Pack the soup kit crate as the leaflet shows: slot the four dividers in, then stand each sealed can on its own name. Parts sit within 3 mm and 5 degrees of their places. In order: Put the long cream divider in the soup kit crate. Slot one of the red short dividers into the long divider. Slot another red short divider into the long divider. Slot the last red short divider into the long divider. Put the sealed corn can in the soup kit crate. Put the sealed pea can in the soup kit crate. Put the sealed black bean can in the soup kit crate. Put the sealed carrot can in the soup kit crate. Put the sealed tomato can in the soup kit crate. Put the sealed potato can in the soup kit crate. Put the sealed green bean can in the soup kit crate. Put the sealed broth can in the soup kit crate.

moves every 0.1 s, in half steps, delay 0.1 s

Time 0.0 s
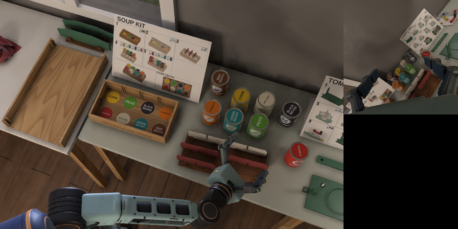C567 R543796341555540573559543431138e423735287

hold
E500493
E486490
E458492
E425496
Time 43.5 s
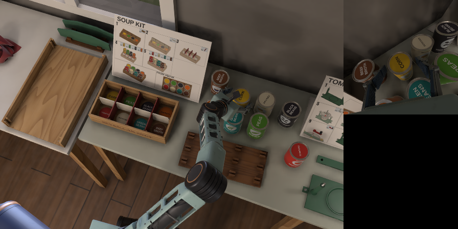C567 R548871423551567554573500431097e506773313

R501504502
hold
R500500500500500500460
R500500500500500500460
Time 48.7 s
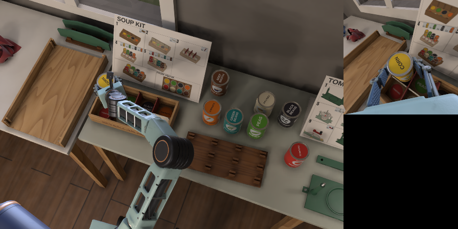C567 R411861438469567567591500542074e484769333

R499542498
R502534499
R502524499
R502512499
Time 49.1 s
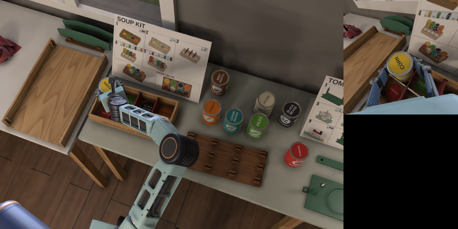C567 R411870438469567567591500542074e488778337

hold
hold
R502502499500498500523
hold
R500500500
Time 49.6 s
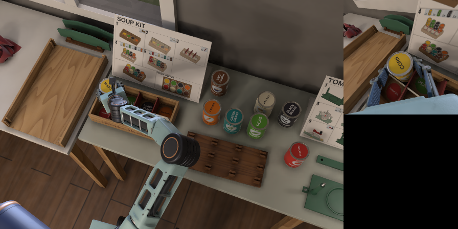C567 R411871438468567567590500543079e489779338

hold
hold
hold
R502496496
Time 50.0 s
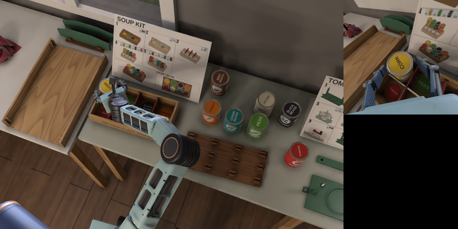C567 R411871438468567567590500543097e488779338

R507472486
R515450475500504500500
R523450473500516500500
R535464476500526500500
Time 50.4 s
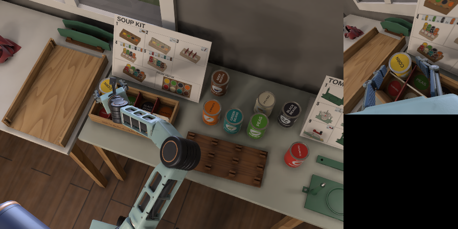C567 R413863434470567568591500540097e489774334

R558480478499534498500
R578486476499536498500
R591490474500536500500e525486462
R599494471500536500500e526490460
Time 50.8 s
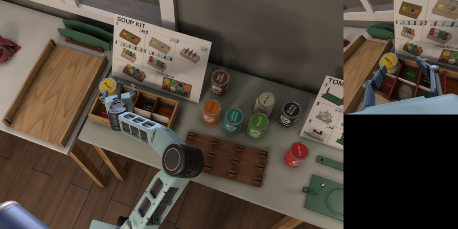C567 R427859429488567573599500517097e491768327

R602498472498536501500
R601498475500536500500
R607500473499538498500
R606500471499538498500
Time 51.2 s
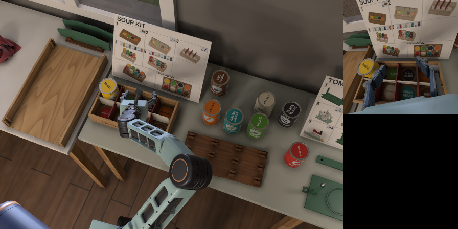C567 R450858423508567574599500489097e496765318

R602498472499536498500e511488471
R603498474500536500500
R605500473498536501500
R605500473497536499500
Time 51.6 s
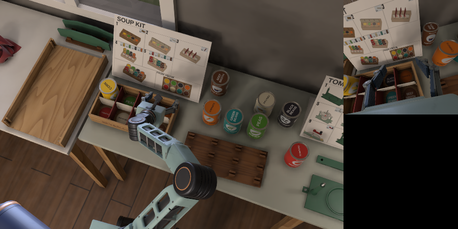C567 R472858417527567569593501463097e498762311

R603498474499534498500e508496480
R605500473500536500500
R605500473500536500500
R602500472499534498500
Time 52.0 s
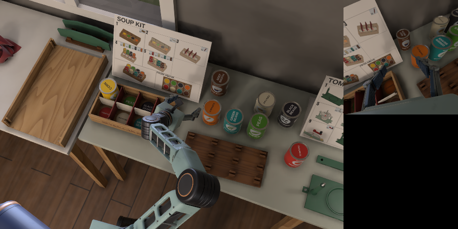C567 R495858411544568559580501440097e500761306

R605498472499536498500e509504489
R602500472500536500500e513510491
R605500473500536500500e514510495
R606500471499536498500e513512498
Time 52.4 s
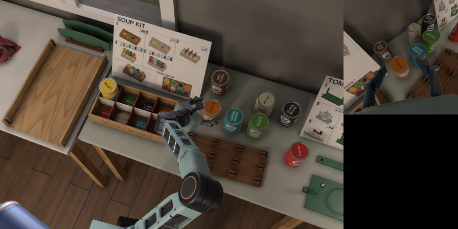C567 R518858404558568545562501421097e502762303

R603502471500536500500e514514500
R600502473500534500500e514516503
R596500474499532498500e513518505
R587504475499530498500e514522507
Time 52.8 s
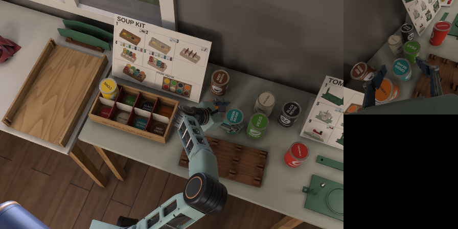C567 R540858398567568529539500408097e505765303

R571504481502524499500
R558504485500520500500
R532500490
R508500497
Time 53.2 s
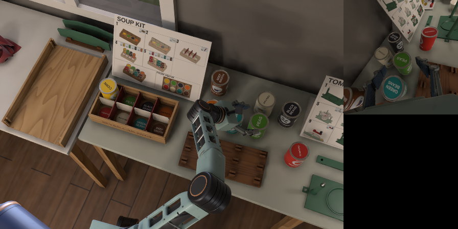C567 R555859394571569516523500403097e508769304

R500500500502500499500
hold
hold
R511524502
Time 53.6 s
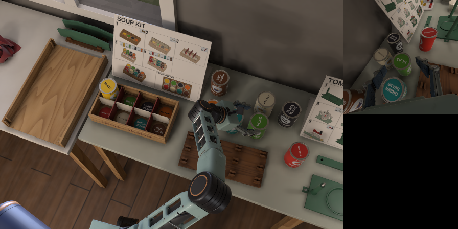C567 R555859394571568517523500403097e508769304

R524546503
R532554505
R529546504
R523536506
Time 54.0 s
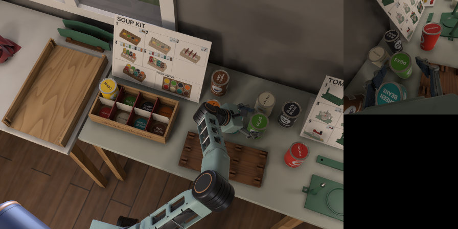C567 R560868395571568516522500403097e511774307

R518526505
R510514500
R504504499
hold
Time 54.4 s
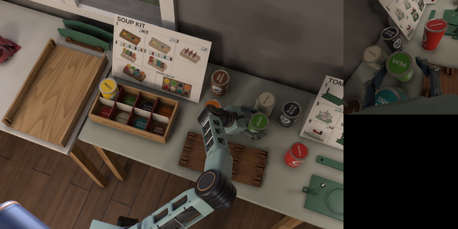C567 R563873395571568517523500403097e513779308

R500500500500500500460
R500500500500500500460
R500498500500500500460
R500500500500500500460
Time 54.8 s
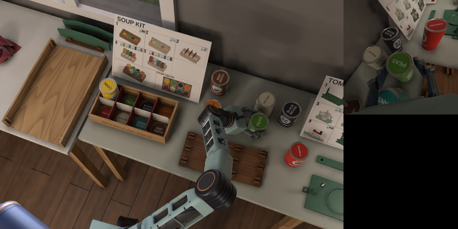C567 R563873395571568517523500403077e513779308

R500500500500500500460
R500500500500500500490
R500494500500500500490e503502498
R500470500500498500490e499488488
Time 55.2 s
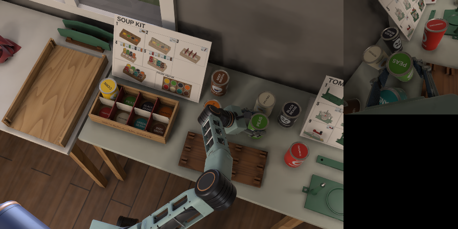C567 R563873395571568517523500403074e513779308

R501440502500494500500e491468477
R503412501500486500500e484448458
R504396499501476497500e481440443
R503390501501470497500e478440433
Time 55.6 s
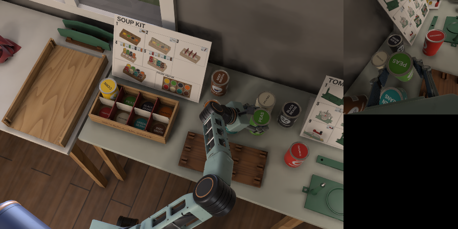C567 R564859396569569522530500405074e512773303

R496394505501466497500
R478410510500464500500
R457430515500464500500
R434454521501464497500
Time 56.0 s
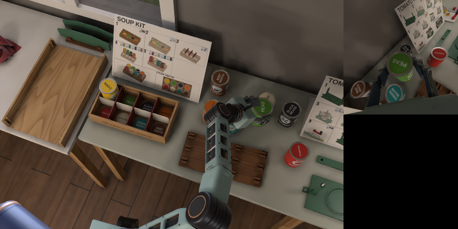C567 R561839397561569539554500416074e507761289

R415474524501464497500e485480471
R403488525500466500500
R399498525500468500500
R397504526500468500500
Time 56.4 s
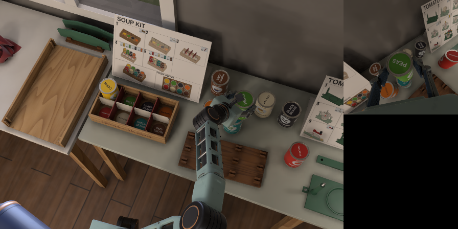C567 R540834403548568555576500435074e502755282

R393508527500468500500e496498498
R393510524500468500500
R396510525501466502500
R396510525501466502500
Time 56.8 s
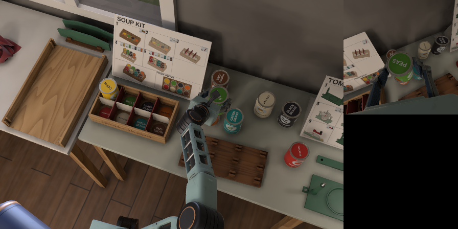C567 R517836409533568566589500455074e501754282

R398512524500468500500e507508514
R395514523500468500500e511512519
R395514523500468500500e509512523
R398514524500468500500e507512529
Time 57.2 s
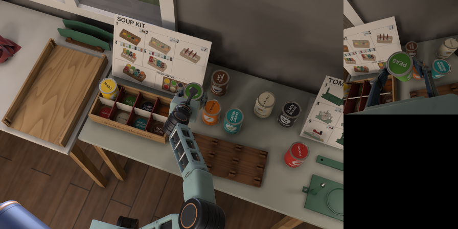C567 R497839414519568571597500475074e502756285

R398514524500468500500e506514534
R396514525501468502500e506516537
R395514523501468502500e506520542
R399516522500470500500e504520545
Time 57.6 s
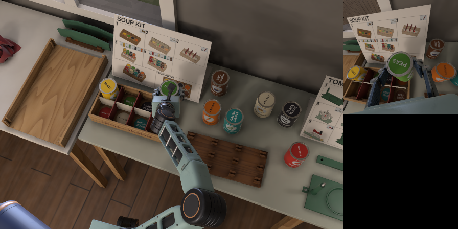C567 R474843419501568573600500499074e504759292

R399516522500468500500e500522550
R396516522500468500500e499524552
R399516522501468502500
R407516520501470502500
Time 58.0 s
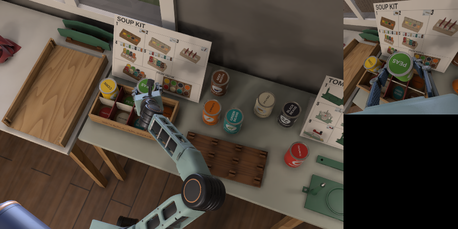C567 R452847425484568571597499522074e504763303

R416514518500474500500
R428512515500478500500
R444510514501484502500
R470504506501490502500e503518519
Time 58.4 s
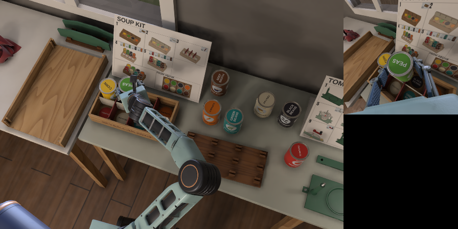C567 R434851429471569567592500540074e502768314

Re504510507
hold
hold
hold
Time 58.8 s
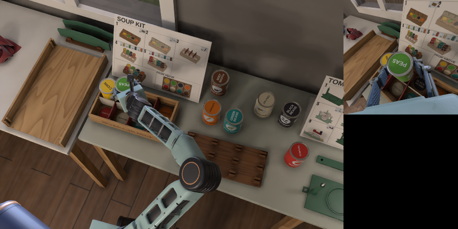C567 R432852429469568566590500543074e502771317

hold
R496502505
R492506510
R493512507
R498516501
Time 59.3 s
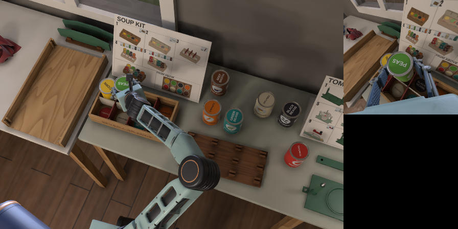C567 R431853431469568566590500543074e502772319

R501520497
R499526498
R500534500
R502540499
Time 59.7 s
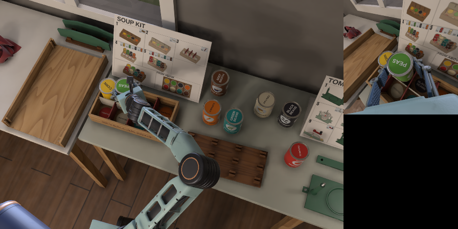C567 R430859431469568566590500543074e502774321

R502542499
R501542497
R499534498
R499524498
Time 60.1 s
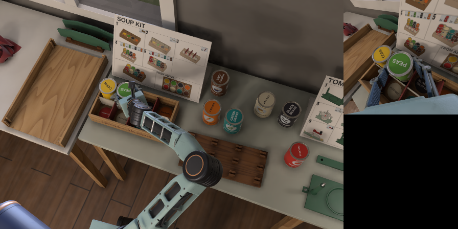C567 R431869431469568566590500543074e505783325

R502512499
R502502499
hold
hold
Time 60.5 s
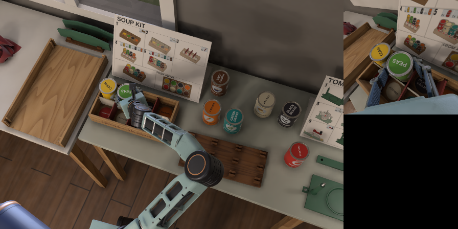C567 R431871431469568566590500543074e506784325

R500502500500500500523
hold
hold
hold
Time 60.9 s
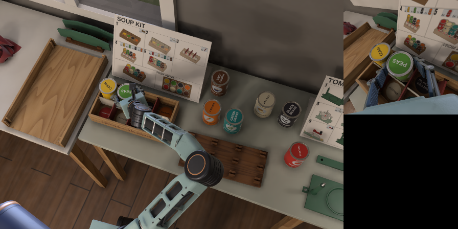C567 R431871431469568566590500543096e506785325

hold
hold
R501496497
R505472487
R515448475500502500500e500454461
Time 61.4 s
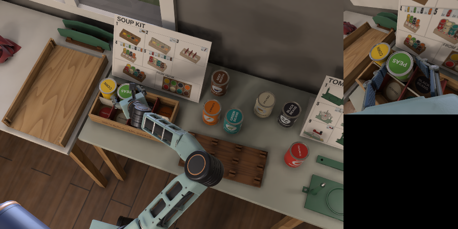C567 R431871431469568566590500543097e506784325

R537448473502508499500e508458451
R558464475502516499500e515470447
R580478479500518500500e521480442
R597488480500518500500e523484438
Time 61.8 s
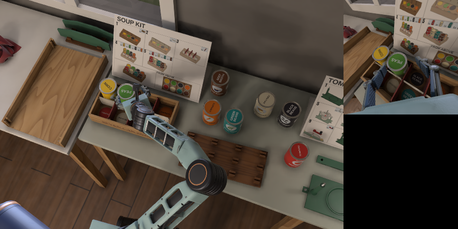C567 R438861425473568568593500537097e507776315

R606494481501516502500e521484438
R607498483501514502500e517486440
R609498482500514500500e512486443
R609496482500516500500
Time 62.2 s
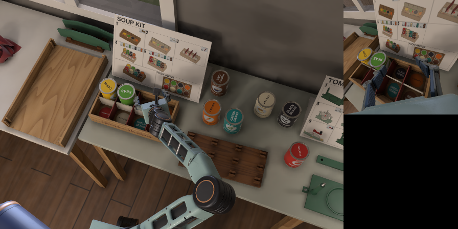C567 R460859421481567572597500525097e512773302

R606496481500516500500
R604498482500514500500
R607498483502514499500e499486462
R607498483502516499500e501490466
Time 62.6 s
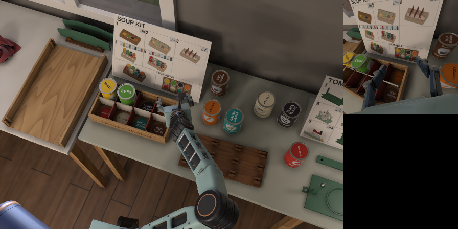C567 R486858417490567574599500513097e512768289

R607498483500516500500e501494470
R605498484499514498500e510506469
R609498482500514500500e525526462
R609498482500514500500e532538459
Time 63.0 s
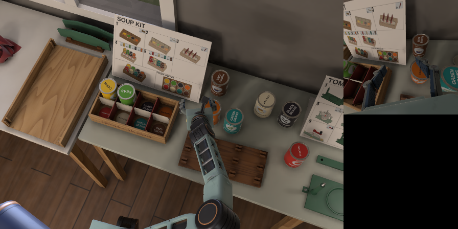C567 R509858413498567574600500502097e515770282

R607498483502514499500e530542463
R607498483502516499500e527542465
R609498482502516499500e525542469
R609498482502514499500e521538474
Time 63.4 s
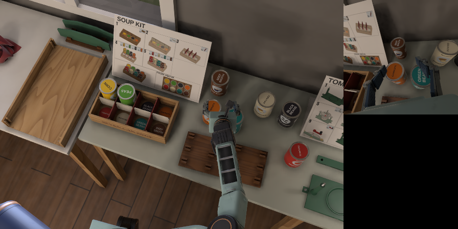C567 R530858409505566575600500493097e521778275

R609500482502514499500e518538480
R607498483502516499500e516536484
R607500483502516499500e515536490
R607502480500516500500
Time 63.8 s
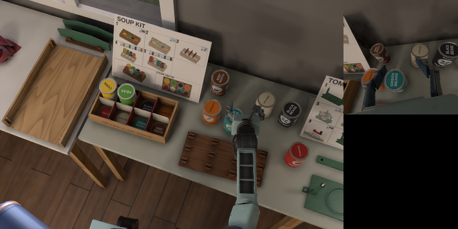C567 R556858405514566574598500481097e526790270

R607502480500514500500
R606502481501514497500
R598506484501514497500
R588504487502514499500
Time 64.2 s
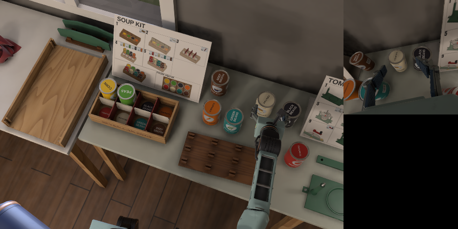C567 R576859401521566572596500472097e528796270

R578504486502512499500
R560502488502510499500
R533502495
hold
